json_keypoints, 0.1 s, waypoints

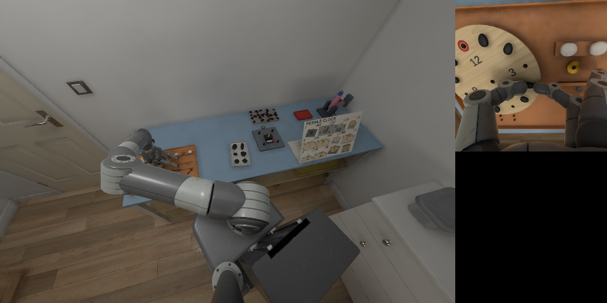R 669 224 35, 1 2 -100, -44 -90 -2, 10, tips 0 -19 158, 30 116 165, 0 14 160, -30 116 164. Base. Head -34 57. Camera -1 118 940, 46 -31 -83, -56 -83 0
{"arm": {"points": [668.0, 221.4, 154.7, 675.3, 237.0, 35.0, 662.2, 210.5, 34.4], "thumb": [0.0, -19.0, 158.2], "index": [30.3, 115.7, 164.7], "middle": [0.0, 13.9, 160.1], "ring": [-30.3, 116.3, 164.3]}, "base": [0.0, 0.0, 0.000], "head": [-0.592, 0.988]}

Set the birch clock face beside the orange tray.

{"arm": {"points": [666.3, 219.3, 172.3, 673.1, 233.1, 52.8, 664.2, 215.2, 51.9], "thumb": [0.0, -13.0, 155.1], "index": [30.3, 118.2, 162.3], "middle": [0.0, 4.0, 155.2], "ring": [-30.3, 117.6, 163.0]}, "base": [0.3, 0.0, -0.001], "head": [-0.590, 0.987]}
